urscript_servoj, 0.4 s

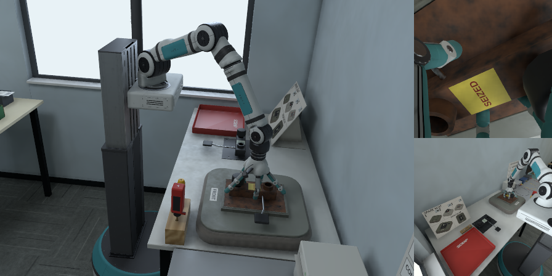R joints 35 56 89 0 35 -132, 532 -330 115, 0 0 -100, -12 99 0, 82, tips 0 -49 147, 113 -37 129, 29 40 147, -29 39 147, -113 -37 129. Torso joints 826. Base. Camera 393 -1548 948, -4 89 -45, 100 8 5
servoj([0.6125, 0.9773, 1.5615, 0.0043, 0.6063, -2.3075])
rq_move(123)
set_thumb([0.000, -0.049, 0.147])
set_index([0.113, -0.037, 0.129])
set_middle([0.029, 0.040, 0.147])
set_ring([-0.029, 0.039, 0.147])
set_little([-0.113, -0.037, 0.129])
set_torso([0.826])
set_base([0.000, 0.000, 0.0000])

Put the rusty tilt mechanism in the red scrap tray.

servoj([0.6138, 0.9770, 1.5622, 0.0043, 0.6054, -2.3089])
rq_move(142)
set_thumb([0.000, -0.039, 0.147])
set_middle([0.029, 0.040, 0.146])
set_ring([-0.024, 0.032, 0.147])
set_base([0.000, 0.000, -0.0001])
